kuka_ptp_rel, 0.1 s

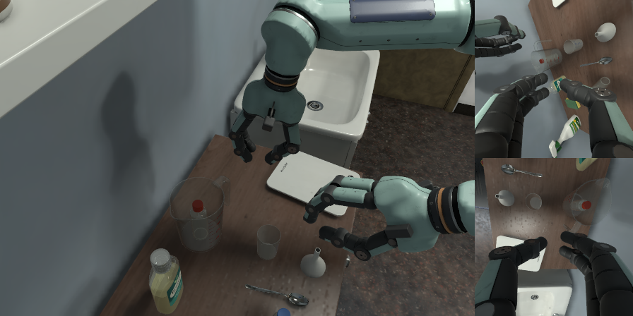R joints -7 37 8 64 -52 92 -16, 712 -203 241, 14 2 -99, 99 8 14, 23, tips 0 -24 176, 15 21 177, -15 21 177. L joints -41 18 8 120 -92 49 71, 553 -57 270, 74 -12 -66, -62 26 -74, 20, tips 0 22 177, 15 -20 178, -15 -20 178. Torso joints 432. Camera 566 332 774, 24 -67 -71, -94 -35 1

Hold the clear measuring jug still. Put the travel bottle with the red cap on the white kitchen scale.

R: PTP_REL {A1 -0.58, A2 1.03, A3 -0.43, A4 -1.20, A5 0.34, A6 -0.35, A7 3.40}
R: GRIP(26.3)
L: PTP_REL {A1 -0.48, A2 1.17, A3 -0.49, A4 0.00, A5 -3.11, A6 -0.20, A7 -0.89}
L: GRIP(20.2)
